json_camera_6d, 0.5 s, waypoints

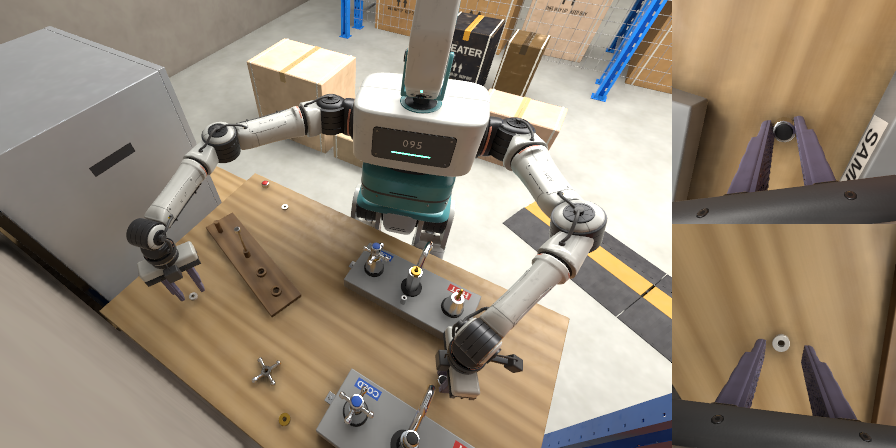R -400 185 935, 3 63 78, 87 -40 29, 44. L 253 366 793, 2 63 78, -9 78 -62, 26. Base. Camera 870, -3 -63 -78
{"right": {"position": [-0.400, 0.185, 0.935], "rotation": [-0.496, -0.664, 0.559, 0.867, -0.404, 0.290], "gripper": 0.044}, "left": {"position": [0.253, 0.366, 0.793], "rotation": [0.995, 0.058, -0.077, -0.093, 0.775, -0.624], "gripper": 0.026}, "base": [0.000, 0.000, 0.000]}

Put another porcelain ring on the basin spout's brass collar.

{"right": {"position": [-0.404, 0.191, 0.941], "rotation": [-0.497, -0.665, 0.558, 0.868, -0.399, 0.297], "gripper": 0.044}, "left": {"position": [0.253, 0.366, 0.793], "rotation": [0.995, 0.063, -0.080, -0.100, 0.774, -0.625], "gripper": 0.016}, "base": [0.000, 0.000, 0.000]}
